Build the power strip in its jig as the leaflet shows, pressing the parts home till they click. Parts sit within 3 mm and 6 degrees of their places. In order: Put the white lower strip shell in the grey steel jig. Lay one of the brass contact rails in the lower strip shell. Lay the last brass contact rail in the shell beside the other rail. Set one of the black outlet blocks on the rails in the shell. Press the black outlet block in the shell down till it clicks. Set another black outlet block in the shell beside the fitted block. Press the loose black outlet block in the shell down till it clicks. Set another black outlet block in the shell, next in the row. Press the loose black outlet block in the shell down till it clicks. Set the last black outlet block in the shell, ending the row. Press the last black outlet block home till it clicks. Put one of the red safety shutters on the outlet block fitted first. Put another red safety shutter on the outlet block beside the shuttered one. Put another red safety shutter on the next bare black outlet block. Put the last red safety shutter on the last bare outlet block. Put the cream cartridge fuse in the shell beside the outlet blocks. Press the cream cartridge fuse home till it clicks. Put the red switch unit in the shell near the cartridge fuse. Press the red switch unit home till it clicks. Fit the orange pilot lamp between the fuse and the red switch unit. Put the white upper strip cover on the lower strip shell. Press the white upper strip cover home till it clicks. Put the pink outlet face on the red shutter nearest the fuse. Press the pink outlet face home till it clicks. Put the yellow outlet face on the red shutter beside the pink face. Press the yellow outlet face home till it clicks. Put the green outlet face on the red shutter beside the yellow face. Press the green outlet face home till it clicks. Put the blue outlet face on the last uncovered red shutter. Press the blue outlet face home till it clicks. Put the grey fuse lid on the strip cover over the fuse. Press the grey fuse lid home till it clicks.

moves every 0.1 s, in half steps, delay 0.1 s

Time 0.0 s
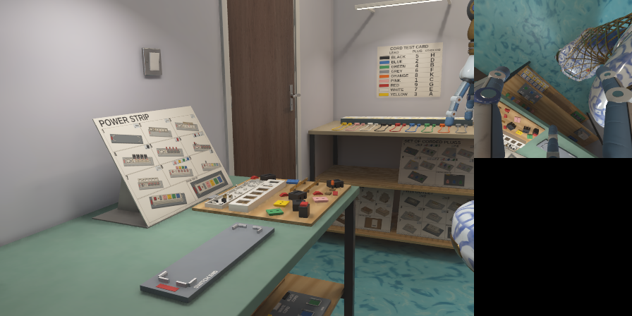C511 R643531499499600500476500403142t500418647i571541647m429541647e679447429

hold
B503497498
B510491492
B519482485
B528474479
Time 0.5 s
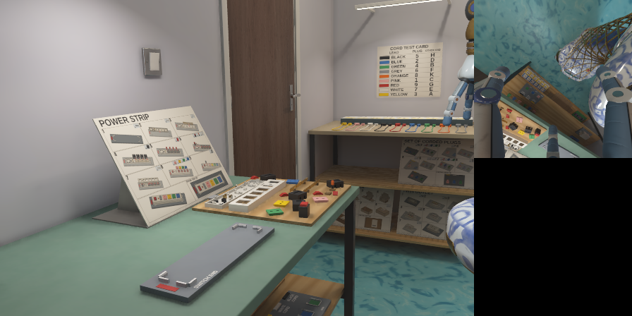C511 R643531502499600501474500403142t500418647i571541647m429541647e678447431

B535466473
B541460467
B544457465
B546455464
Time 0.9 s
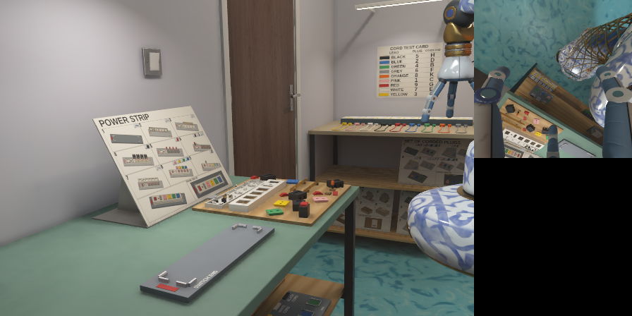C511 R638531522499600500466500406142t500418647i571541647m429541647e669447446

B544456464
B542458466
B537464471
B531471476
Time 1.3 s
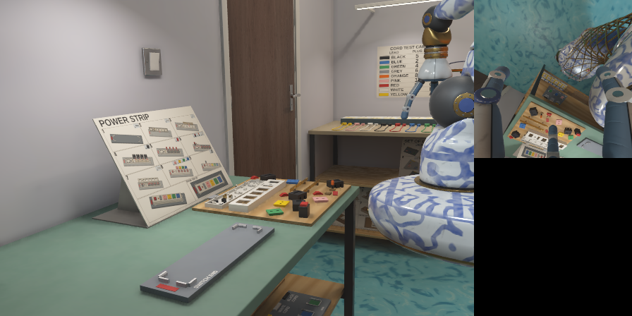C511 R636532545499600500457500410142t500418647i571541647m429541647e659447466

B522479483
B512489491
hold
hold
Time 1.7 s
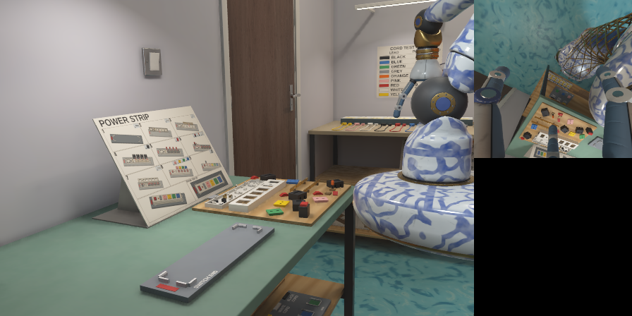C511 R636532554499600500453500412142t500418647i571541647m429541647e654447477

hold
hold
hold
hold
hold
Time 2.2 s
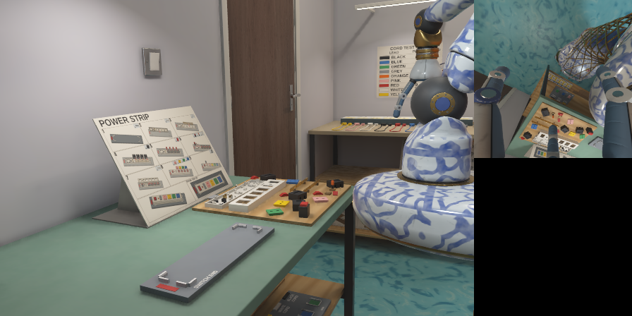C511 R636531554499600501453500412142t500418647i571541647m429541647e654447478

hold
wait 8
R484504499t500505500i495497500m505497500
R462510500t500511500i491495500m509495500
R434516500500506500500t500511500i490494500m510494500
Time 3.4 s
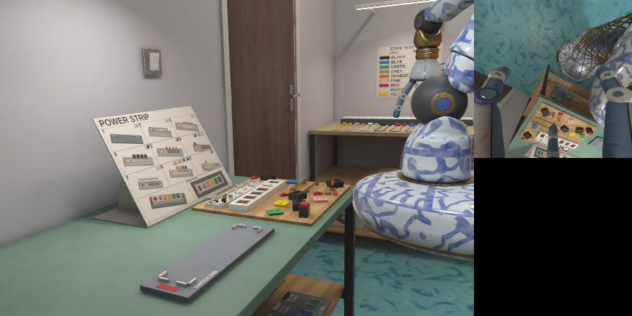C511 R635532554499600501453500412142t500420647i569540647m431540647e654446478

R414522501500512500500t500509499i491495499m509495499
R402526500500524500500t500507500i491495500m509495500
R396528500500534500500t500505500i490495500m510495500
R394528500502538502500t500506500i490494500m510494500
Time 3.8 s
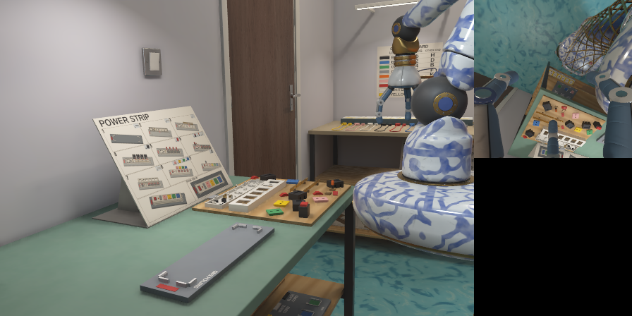C511 R618536554500600500445500417116t500433647i556533647m444533647e644442484

R394528500502538502500t500507500i491495500m508495500
R394528500500540502500t500508500i496498500m504498500
R394526500500542502500t500508500i498498500m503498500
R394524502502542502500t500499500i496497500m505497500e324502489
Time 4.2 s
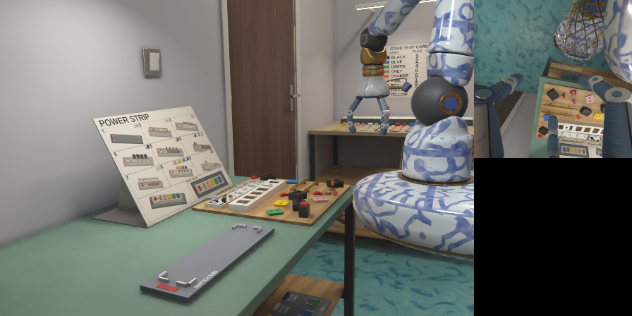C511 R596543554501600500424500435095t500441647i546527647m453527647e621436490

R394526502502540502500t500510500i481489497m519489497
R396530502500540502500t500502500i499500500m499500500
R394528502502540502500t500503500i505503500m495503500
R394528500502542504500
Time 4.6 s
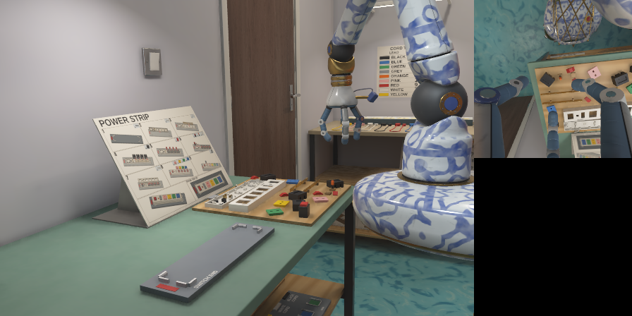C511 R573548554501600500408501461073t500449647i536521646m464521646e587439489

R394528500500540504500e412540493
R392528501500540502500e412546491
R392528499502540502500e420548491
R394528500502542504500e426550492
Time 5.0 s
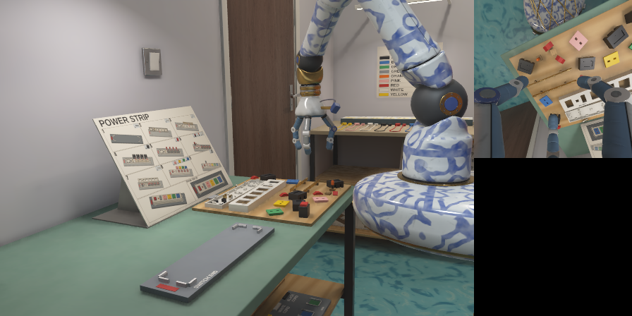C511 R551554554502600500401502489087t500448647i545526646m456526646e567448488

R392528499500540504500
R394528500500540502500
R394528500500540502500
R392528499502540502500
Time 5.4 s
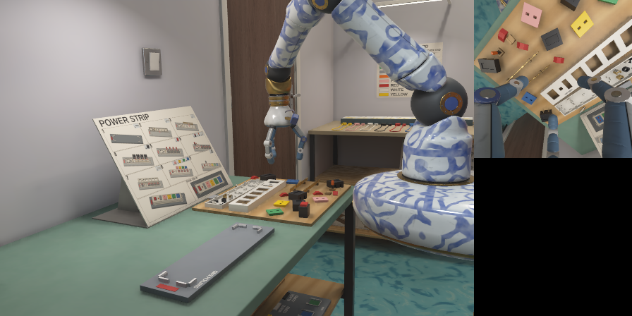C511 R529561554501600500402501519087t500448647i545526646m456526646e552459486

R396528500502536502500e448566501
R402530500500528504500e454564505
R412532501500518504500
R436532502
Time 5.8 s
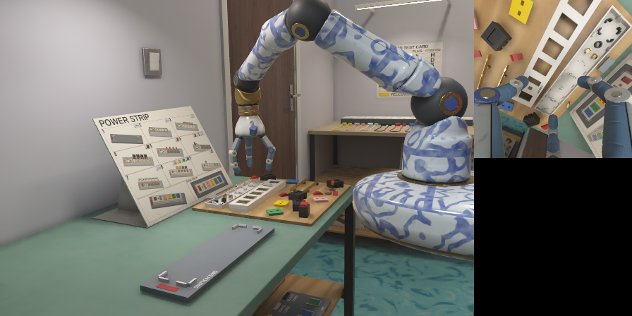C511 R507567553501600500410501544087t500448647i545526646m456526646e541473487

R456534499
R474532500
R490526501
R498514502
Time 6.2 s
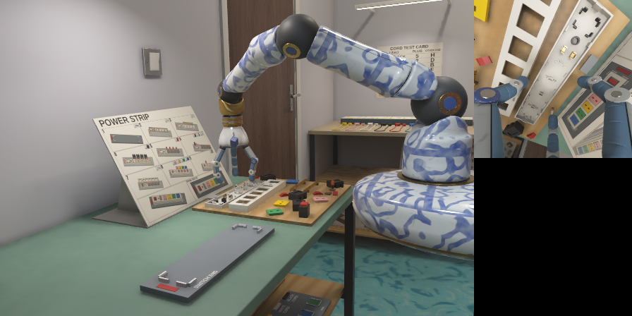C511 R497573553501600500412501547087t500448647i545526646m456526646e536482490

hold
hold
hold
hold
R498506504500502500500
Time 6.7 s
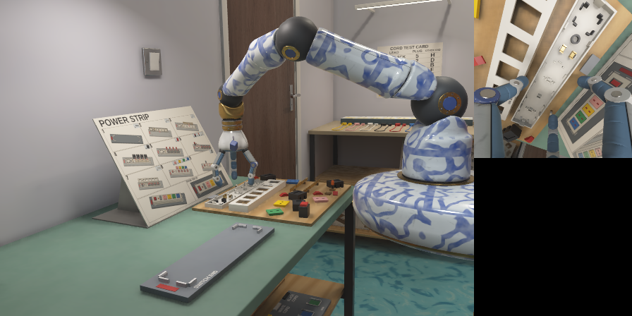C511 R496576553500600500412500547087t500448647i545526646m456526646e536482490

R498512506
R500518506
R502518504
R502516502
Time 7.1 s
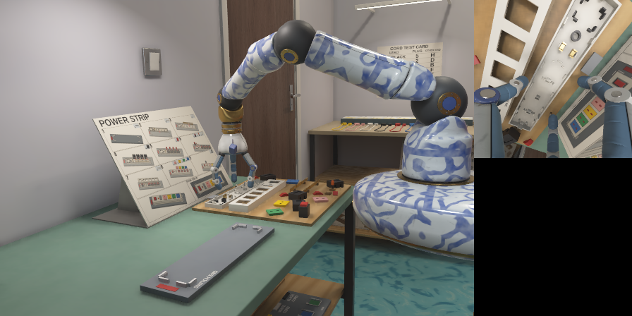C511 R496579554500600500412500547087t500448647i545526646m456526646e535484491

R502514500
R504508498
R506502496
R508500494
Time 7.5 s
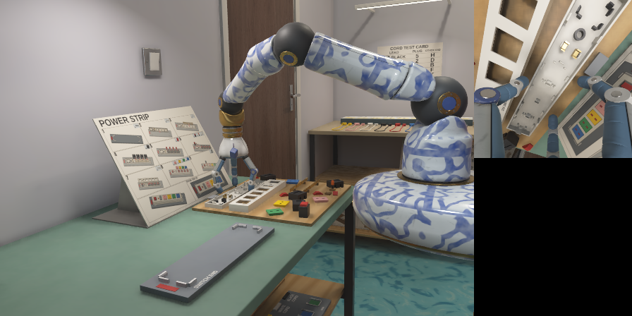C511 R497581554500600500412500547087t500449647i545526646m456526646e535485491

R508500494
R506504498
R500508500
R496510502t500499499
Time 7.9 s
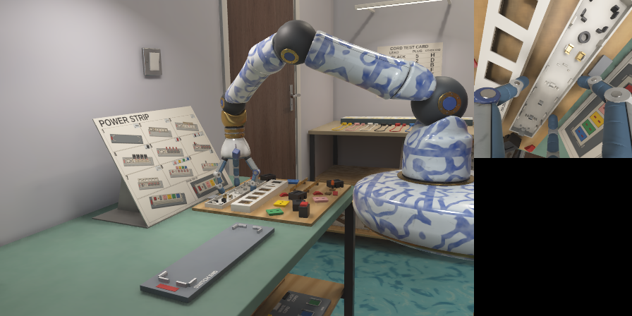C511 R498582554500600500412500547087t500449647i545526646m456526646e535484491

R496508502
R498506502
Re498506498
hold
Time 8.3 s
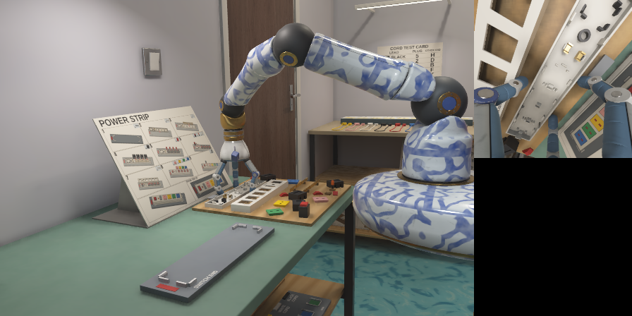C511 R497583554500600500412500547088t500448646i545526646m455526646e535485491

Rt500503500i497499500m503498500
Rt500505500i495498500m504497500
Rt500505500m504497500
Rt500505500i496497500m504497500
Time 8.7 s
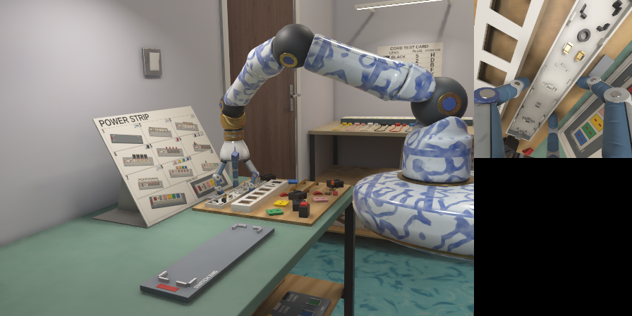C511 R497583554500600500412500547082t500451646i543525646m458524646e534486491

Rt500505500i496497500m504498500
Rt500503500i496497500m504498500
Rt500509499i489493498m512493498
Rt500515498i481489496m518489496
Rt500516497i482489496m517488495
